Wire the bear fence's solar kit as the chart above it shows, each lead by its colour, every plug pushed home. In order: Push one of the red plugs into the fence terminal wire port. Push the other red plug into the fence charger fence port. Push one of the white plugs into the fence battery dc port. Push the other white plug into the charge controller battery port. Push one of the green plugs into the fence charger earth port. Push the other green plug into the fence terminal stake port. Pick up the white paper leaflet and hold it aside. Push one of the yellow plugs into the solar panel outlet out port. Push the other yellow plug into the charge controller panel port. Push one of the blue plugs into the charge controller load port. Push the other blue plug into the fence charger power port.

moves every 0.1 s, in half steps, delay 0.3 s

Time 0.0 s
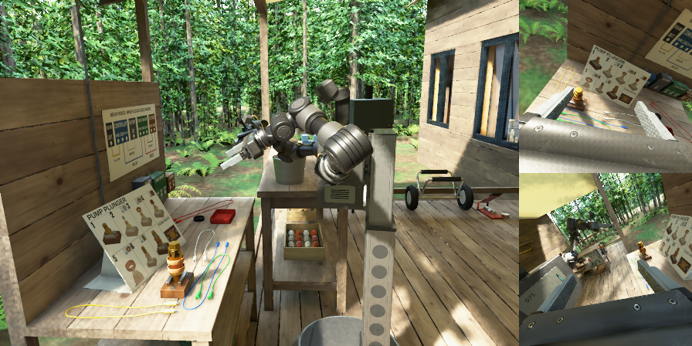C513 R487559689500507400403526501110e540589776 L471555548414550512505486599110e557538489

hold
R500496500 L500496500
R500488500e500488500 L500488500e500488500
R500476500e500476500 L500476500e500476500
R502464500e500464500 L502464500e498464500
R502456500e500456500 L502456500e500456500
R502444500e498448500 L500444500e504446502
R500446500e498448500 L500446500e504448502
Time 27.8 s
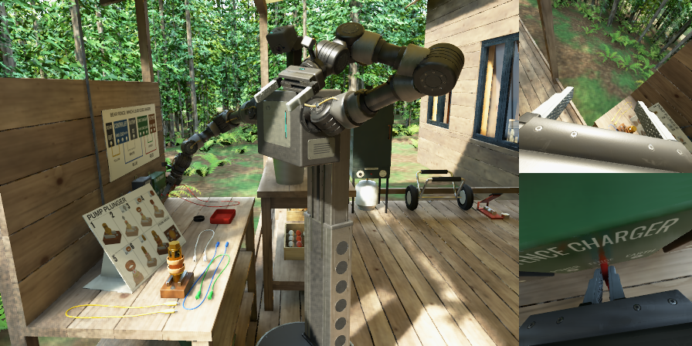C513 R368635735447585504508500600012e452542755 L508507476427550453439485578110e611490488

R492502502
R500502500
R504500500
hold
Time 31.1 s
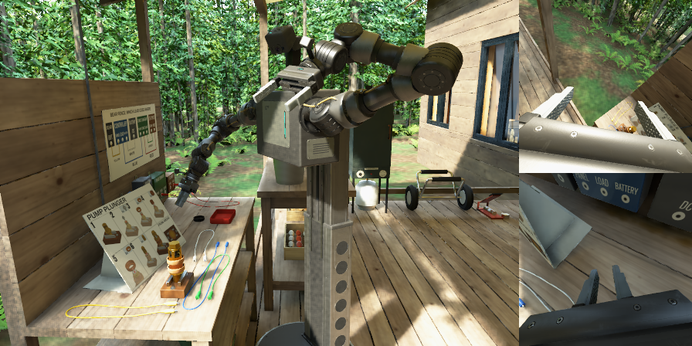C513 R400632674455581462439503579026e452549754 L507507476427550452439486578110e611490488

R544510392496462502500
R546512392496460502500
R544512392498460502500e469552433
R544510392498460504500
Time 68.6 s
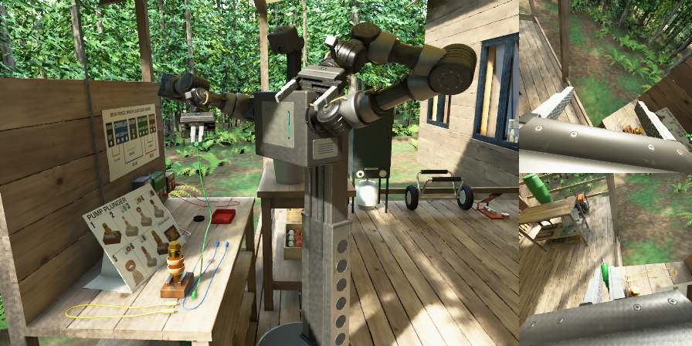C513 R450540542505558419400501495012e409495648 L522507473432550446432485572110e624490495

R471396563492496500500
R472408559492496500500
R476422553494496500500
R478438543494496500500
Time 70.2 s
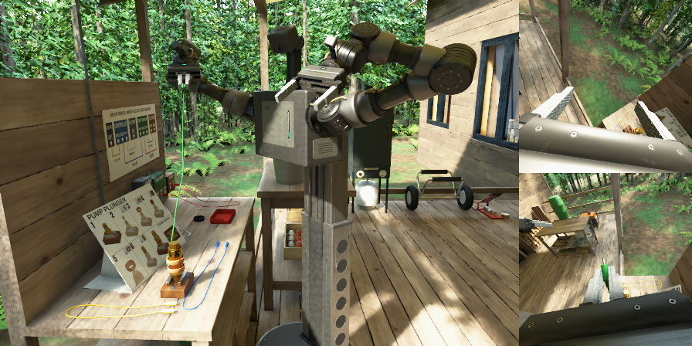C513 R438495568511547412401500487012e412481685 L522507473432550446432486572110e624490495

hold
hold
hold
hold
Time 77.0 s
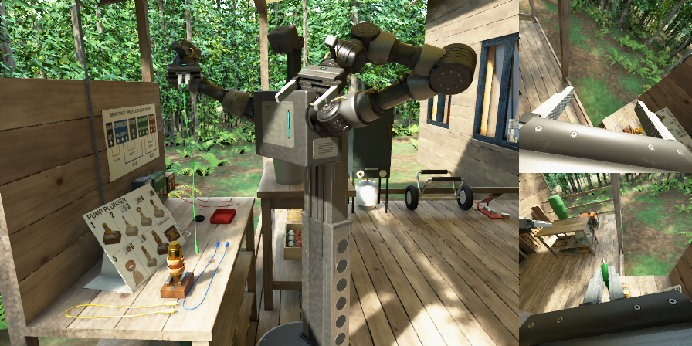C513 R438495568511547412401500487012e412481685 L522507473432550446432486572110e624490495

R500518510498496498500
R497538520496490496500
R495566536494484494500
R492588548490476492500
R490612560488470490500
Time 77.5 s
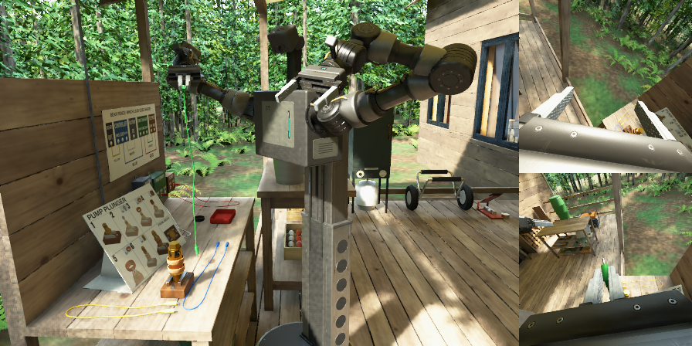C513 R438496568512547412401500487012e412482686 L522507473432550446432485572110e624490495

R489624568488468490500e497622586
R491632572486466489500e511614584
R491632574486464489500
R491632576486464489500
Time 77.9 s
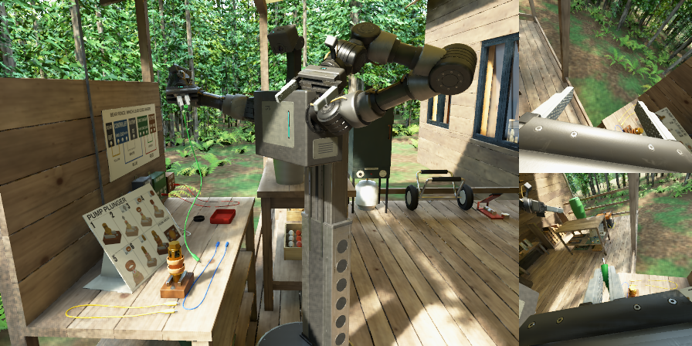C513 R437512576527541413404504472012e408501697 L522507473432550446432485572110e624490495

R491628580486466489500
R488626588488474490500
R488618594488484492500
R486612602492500494500
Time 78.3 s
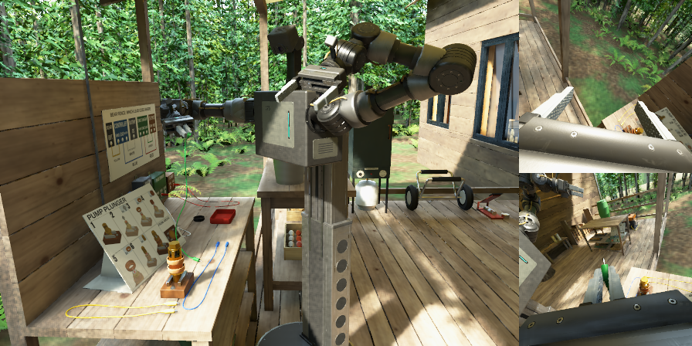C513 R434542593552529420415507448012e411522712 L522507473432550446432485572110e624490495

R486602610494518496500
R485594618496532498500
R485586621496540500500
R483582625498542500500
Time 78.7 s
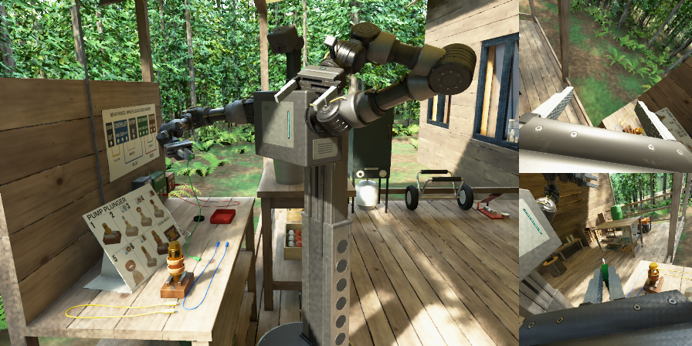C513 R431565612559520422419508441012e418533724 L521507473432550446432486572110e624490495

R483578627498542500500
R481578629498542500500
R481578631498544500500
R477576629498544498500
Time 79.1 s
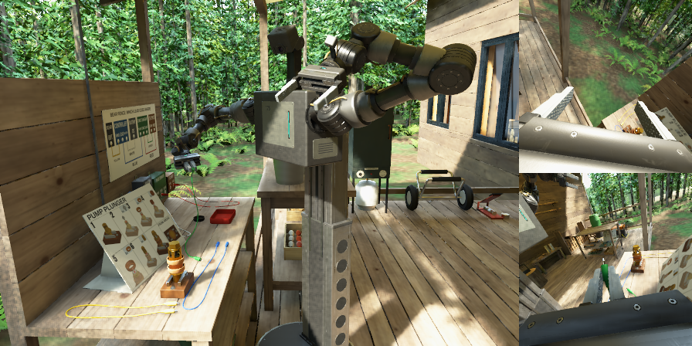C513 R429580633539518410408507461012e435532744 L522507473432550446432486572110e624490495

R473574631498544498500
R467566623500542498500
R466558611502542496500
R466544589506540490500
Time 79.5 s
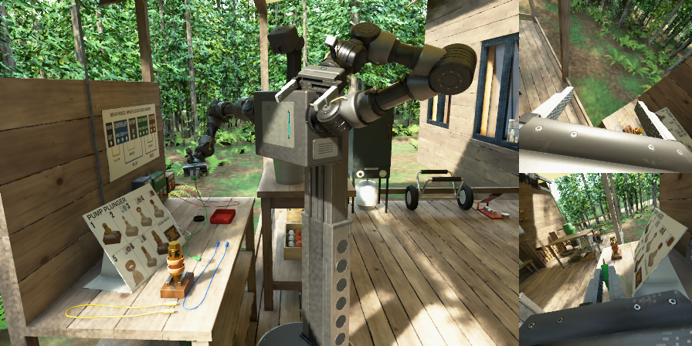C513 R424597662508516402401507493012e446527753 L522507473432550446432485572110e624490495

R467536573511540486500
R465530563513540486500
R465528563515540487500
R463528565515540485500
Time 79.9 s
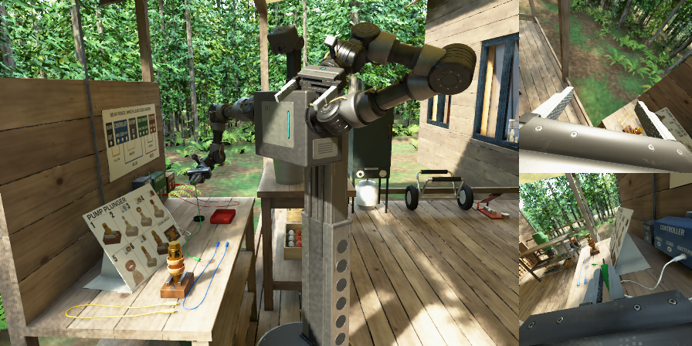C513 R418607683482520404403511521012e447530753 L522507473432550446432486572110e624490495

R463528569515540485500
R461526568515540487500
R463526571517540487500
R463526569515540485500
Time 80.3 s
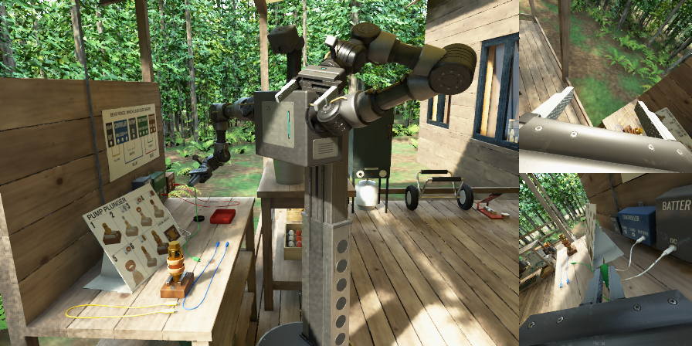C513 R412612695462531413412516544012e448529754 L522507473432550446432485572110e624490495

R463524571515540485500
R463524571515540485500
R465524571517538485500
R465526573517538485500
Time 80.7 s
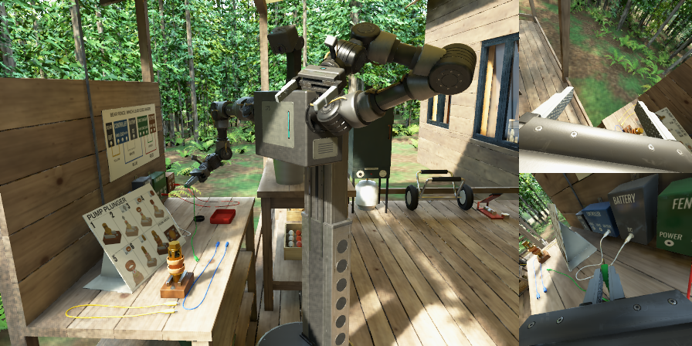C513 R403618710443545431431519570012e449526755 L522507473432550446432486572110e624490495

R465524575517540487500
R465526577517540487500e510490506
R465526577515538485500
R461528576515538485500
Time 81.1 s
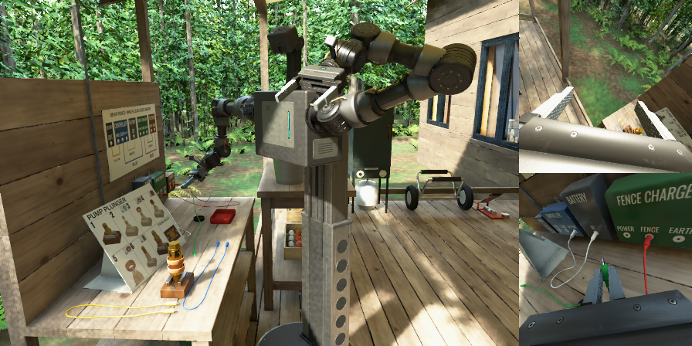C513 R396623724433557453454516587012e451523755 L522507473432550446432486572110e624490495

R461526570515538485500
R462526557515538487500
R468522543515534487500
R473516527512528488500
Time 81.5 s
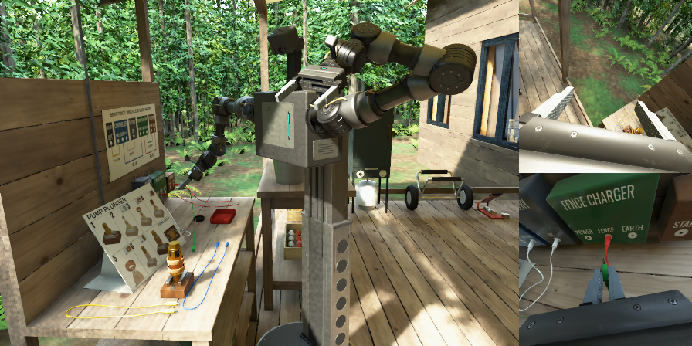C513 R389629739429567478480510597012e452521756 L522507473432550446432486572110e624490495

R479512517510522492500
R486508509506516494500
R490506506504512496500
R492504502
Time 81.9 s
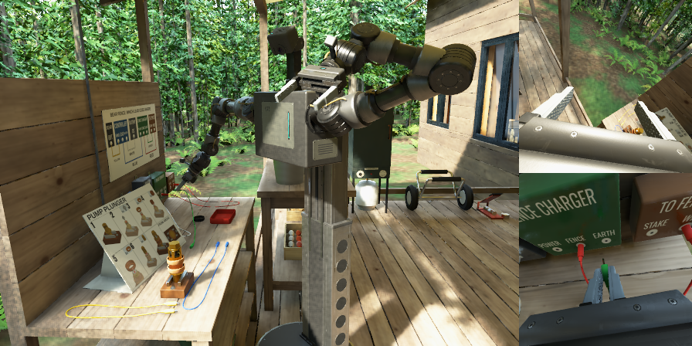C513 R382633747433574499502502600012e451522755 L522507473432550446432486572110e624490495

hold
hold
hold
hold
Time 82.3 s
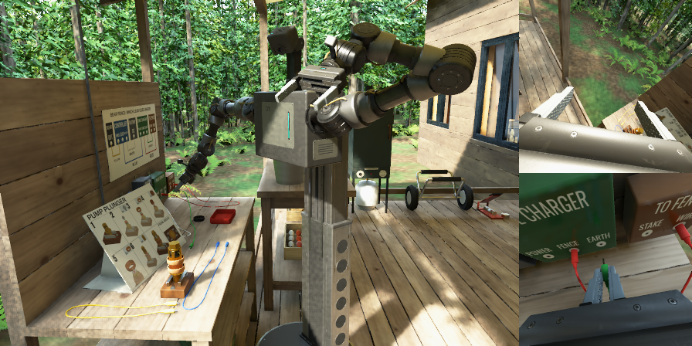C513 R380634748435575506509500600012e450523755 L522507473432550446432486572110e624490495

hold
hold
R502500498
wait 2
R500498500
hold
R496500500
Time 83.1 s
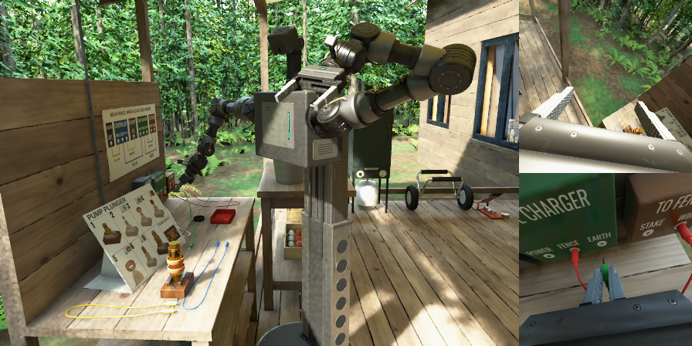C513 R381634748435575506508500600012e449523755 L522507473432550446432486572110e624490495

R486502503
R472506505
R464504505
R464504505
R472500505
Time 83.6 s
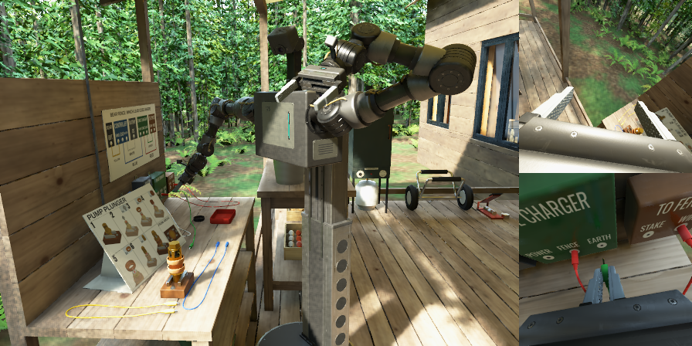C513 R379634748435575506508500600012e449524755 L522507473432550446432486572110e624490495

R480500503
R482498501
R482500501
R474500501
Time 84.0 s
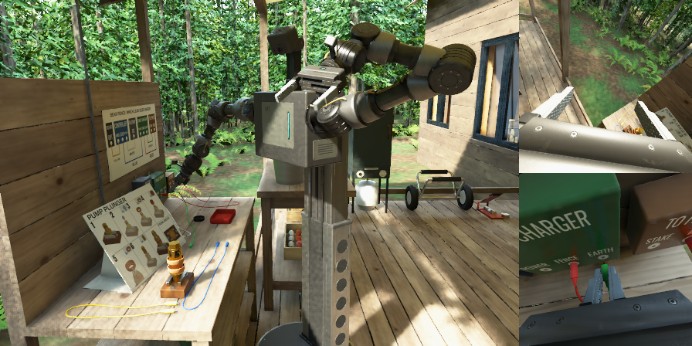C513 R372635749435575506508500600012e447526753 L522507473432550446432486572110e624490495

R470500501500500500500
R466500503
R466500503
hold
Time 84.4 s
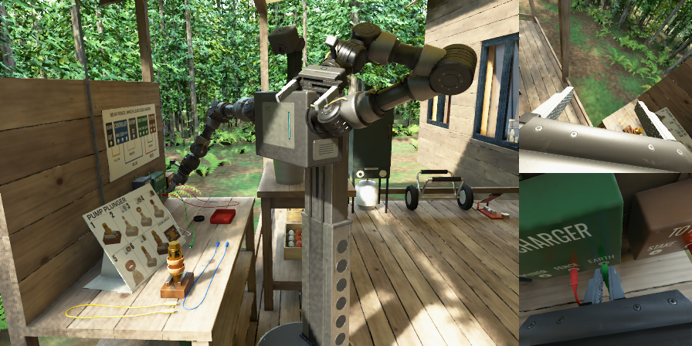C513 R370635749435576506508500600012e446527753 L522507473432550446432485572110e624490495

R470500503 Le510486510
R480500501
R492500500 L490500502
R498500498
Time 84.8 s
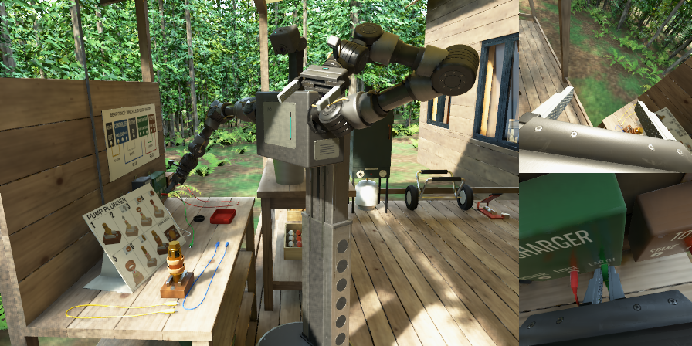C513 R369635749437577505508500600012e445529752 L523507473432549446432485572110e624490495

R502500498
R502500498 L498500498e491510486
hold
R502498496
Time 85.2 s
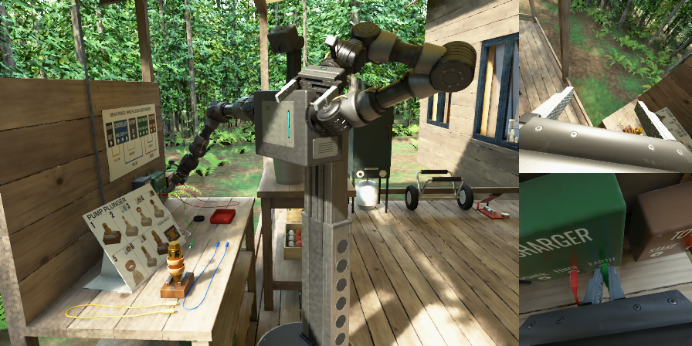C513 R369635749435576506509499600012e445527752 L522507473432550446432486572110e625489497

R502498498 Le508490512
hold
hold
hold
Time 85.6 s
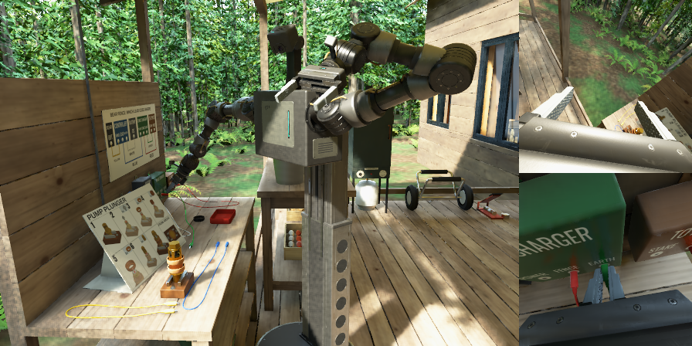C513 R369635749435576506509499600012e445527752 L522507473432550446432485572110e624490495

R502498498500500500514 Le492510488
hold
hold
hold
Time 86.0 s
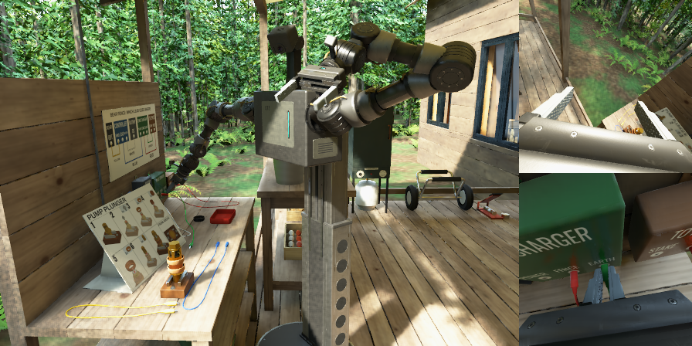C513 R369635749435576506508500600012e445527752 L522507473432550446432486572110e625489496

R502500500
hold
R506496498
R518484499
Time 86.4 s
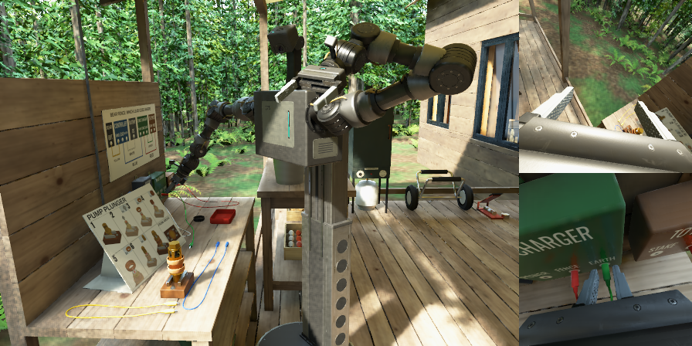C513 R369635749435576506509500600026e446527752 L522507473432550446432485572110e624490495

R536468495
R556454490e541452526
R555458478500490500500
R539476466500476498500
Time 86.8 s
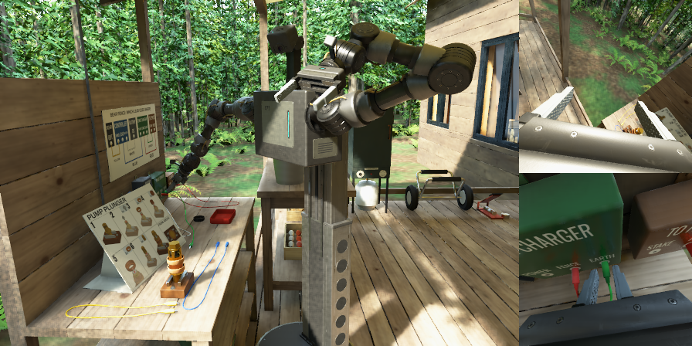C513 R371633749435576506509500600026e447526753 L521507473432550446432486572110e624490495

R526496443502466496500
R527508415502464496500
R532510395502466498500
R536508389500472498500
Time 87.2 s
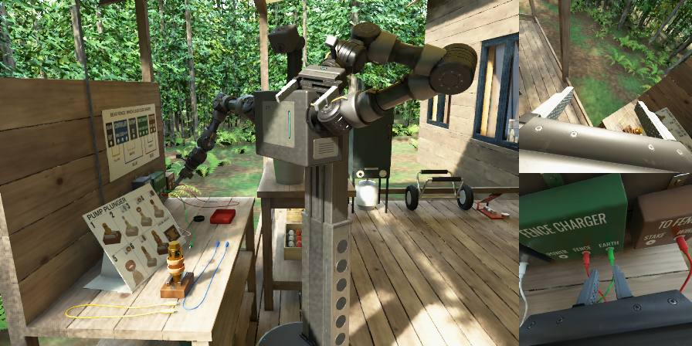C513 R381626744435576500499499600026e453518757 L522507473432550446432485572110e624490495

R541504388500470498500
R542506390502466498500
R540506390502462498500
R536508391502462496500
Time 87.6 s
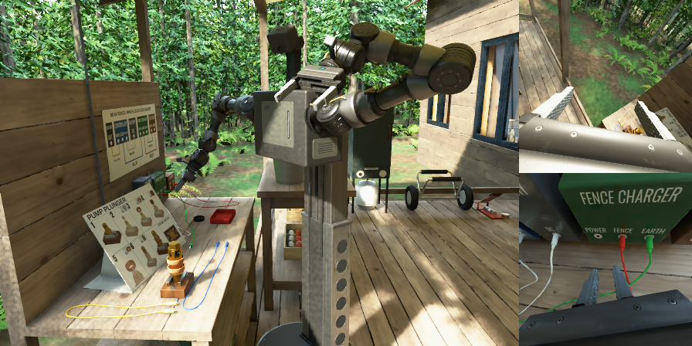C513 R386628727437577488479498598026e452518756 L521507473432550446432486572110e624490495

R538508391502462496500
R540506392502462496500 L500500500
R542506390502460496500
R540506392500460496500
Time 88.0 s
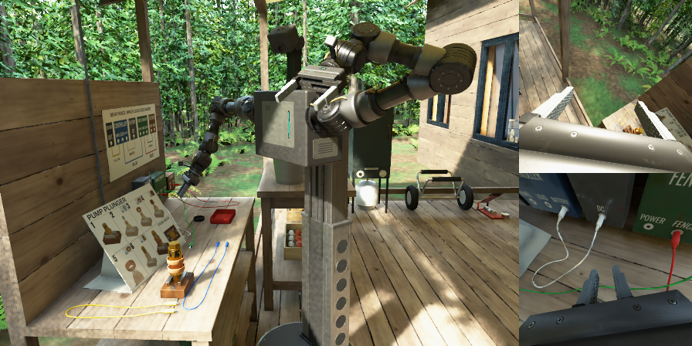C513 R395629703444579474454497589026e450522755 L522507473432550446432486572110e624490495

R540506392500460496500
R540506390502460498500
R540506392502462498500
R542506394502462496500e457540462
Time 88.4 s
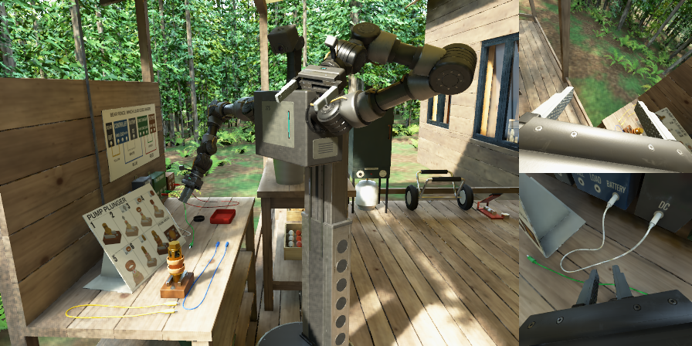C513 R403630684453580463435497576026e445527752 L522507473432550446432486572110e624490495

R542506394502464496500
R542506392502468498500
R542510394502472498500
R542512396502470496500
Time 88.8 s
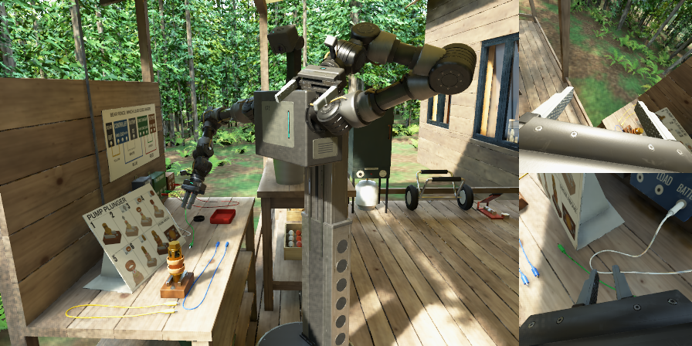C513 R412632660468582452415498553026e438536746 L522507473432550446432486572110e624490495

R536514411502466496500
R529516435502464496500
R520522459502468498500
R511534470500474498500
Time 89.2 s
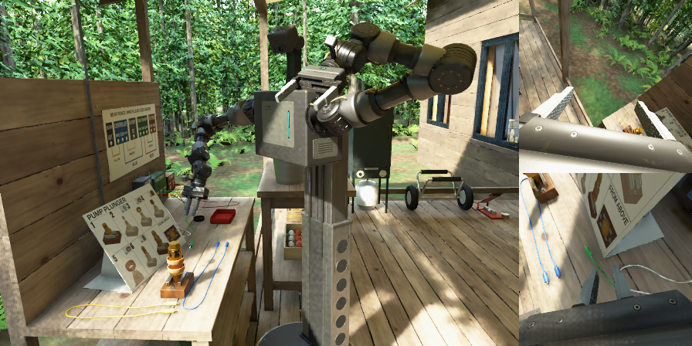C513 R420634639480583448406499534026e429545734 L522507473432550446432486572110e624490495

R507538476500480498500
R503532482500486498500
R500520488502492500500e489506482
hold
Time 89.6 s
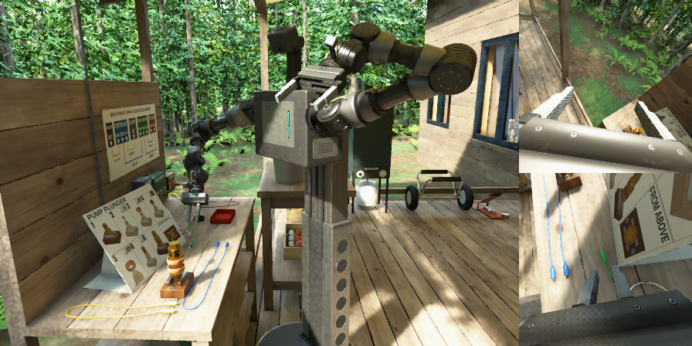C513 R424639630492584446401500514026e423551725 L522507473432550446432486572110e624490495

hold
hold
hold
hold
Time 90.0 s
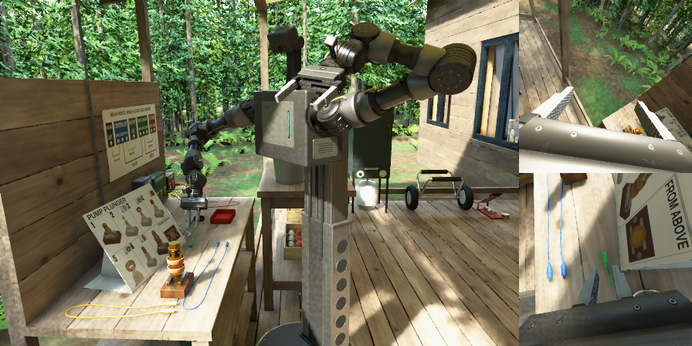C513 R424643628495584446400500509026e421553721 L522507473432550446432486572110e624490495

hold
R500510494500498500500
R501520486
R501534478500498498500
R499540474500498500500
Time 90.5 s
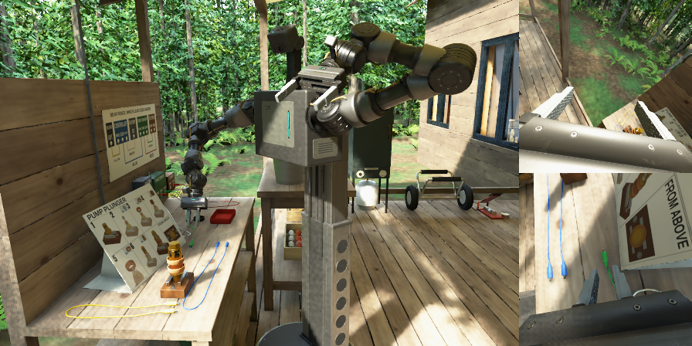C513 R424643628495584446400500509026e421553721 L522507473432550446432486572110e624490495

R499546470
R499546470
R499540474
R499532480
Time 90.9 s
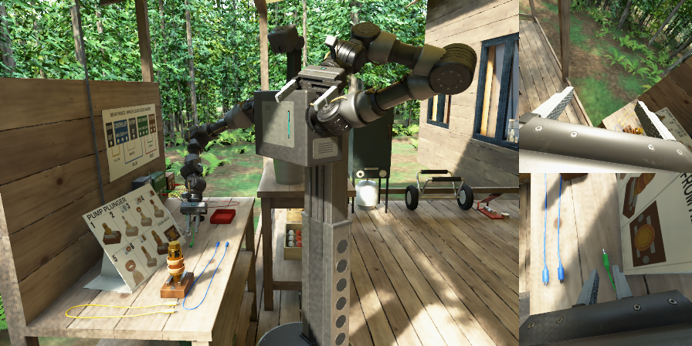C513 R424647625497584446400501507026e421558717 L522507473432550446432486572110e624490495

R501522486
R498516490
hold
hold
